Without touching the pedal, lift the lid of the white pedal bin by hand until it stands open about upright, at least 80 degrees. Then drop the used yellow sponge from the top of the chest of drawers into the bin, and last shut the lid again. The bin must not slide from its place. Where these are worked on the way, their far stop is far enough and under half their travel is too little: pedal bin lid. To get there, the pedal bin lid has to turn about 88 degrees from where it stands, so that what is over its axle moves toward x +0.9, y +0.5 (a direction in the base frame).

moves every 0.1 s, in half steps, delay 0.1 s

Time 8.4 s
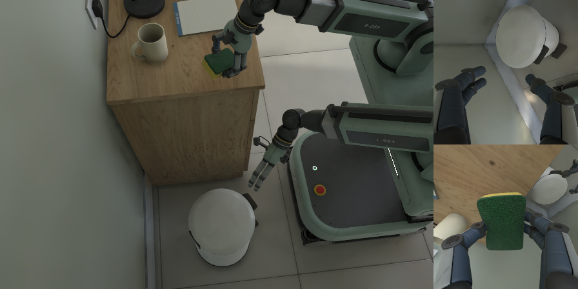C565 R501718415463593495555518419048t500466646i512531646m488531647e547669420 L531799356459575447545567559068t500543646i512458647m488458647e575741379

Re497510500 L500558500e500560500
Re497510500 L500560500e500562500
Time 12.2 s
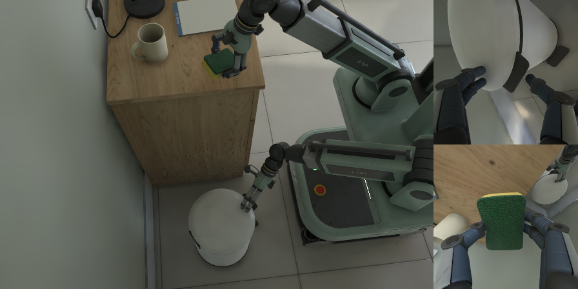C565 R501718415463593495555518419049t500465646i512531647m488531647e543677420 L525849352459575447545566559068t500543646i512458647m488458647e571791375

L487464492501504494500t500494500i500505500m500505500
Rm500496499 L490440497504508489500t500499500i500501500m500501500
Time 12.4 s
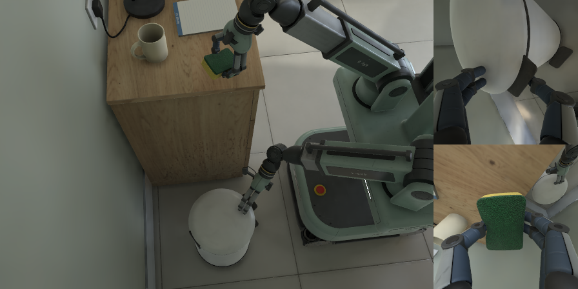C565 R501718415463593495555518419048t500466646i512531646m488531647e543677420 L523848350459575448546566559068t500543646i512458647m488458647e569791374

Rt500504499i500496500 L492422499506512485500t500495500i500503500m500503500
Rm500497500 L485406496508516481500t500493499i500504500m500504500
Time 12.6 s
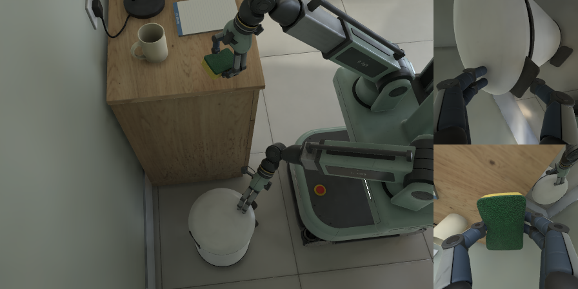C565 R501718415463593495555518419047t500466646i512531646m488530647e543677420 L523844350460576449548565559064t500542646i512461647m488461647e568787374

Ri500497500 L477392492510520477500t500491499
Rt500503500 L466382485514520475500t500495499
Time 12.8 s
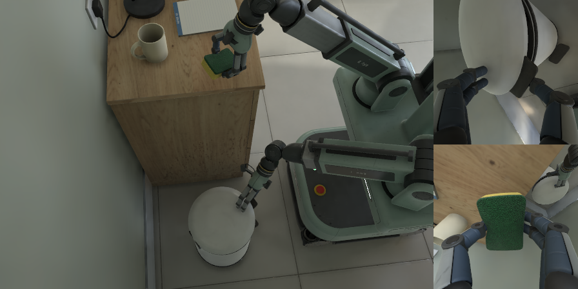C565 R501718415463593496555518419048t500466646i512531647m488530647e543677420 L522838350462579452554561558062t500540646i512462647m488462647e567780372

L459378478516520475500t500496499i500502499m500502499
L450380473517522480500t500499500i500500499m500500499
